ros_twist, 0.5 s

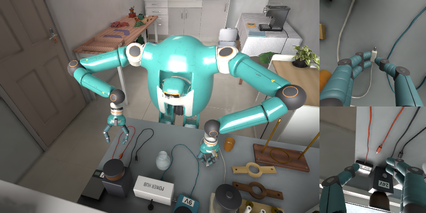R 384 -259 113, 43 -3 -90, -31 93 -18, 62, tips 0 -40 145, 12 39 147, -12 39 147. L 345 211 28, 4 3 -100, 39 -92 -1, 5, tips 0 12 144, 12 -10 147, -12 -9 146. Base. Camera 881 147 828, -73 -23 -65, -26 96 -5

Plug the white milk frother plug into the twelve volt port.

right_twist: {linear: {x: 0.000, y: -0.001, z: 0.000}, angular: {x: 0.00, y: 0.00, z: 0.00}}
right_gripper: {position: 0.062}
right_thumb: {thumb_x: 0.000, thumb_y: 0.000, thumb_z: 0.000}
right_index: {index_x: 0.000, index_y: 0.000, index_z: 0.000}
right_middle: {middle_x: 0.000, middle_y: 0.000, middle_z: 0.000}
left_twist: {linear: {x: -0.035, y: -0.172, z: 0.039}, angular: {x: 0.00, y: 0.01, z: -0.14}}
left_gripper: {position: 0.000}
left_thumb: {thumb_x: 0.000, thumb_y: 0.000, thumb_z: 0.000}
left_index: {index_x: 0.000, index_y: 0.000, index_z: 0.000}
left_middle: {middle_x: 0.000, middle_y: 0.000, middle_z: 0.000}
cmd_vel: {linear: {x: 0.000, y: 0.000}, angular: {z: 0.000}}
